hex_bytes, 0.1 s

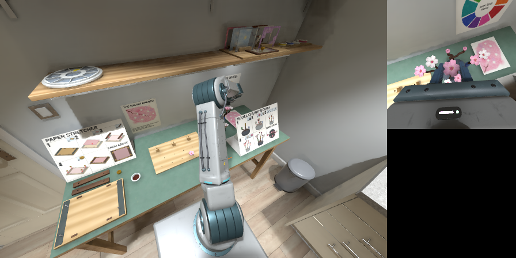R 198 510 809, -16 76 64, 97 1 22, 37. Camera 812, 0 69 73, 100 0 0

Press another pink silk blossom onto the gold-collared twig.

8AA8838667DC804828C09
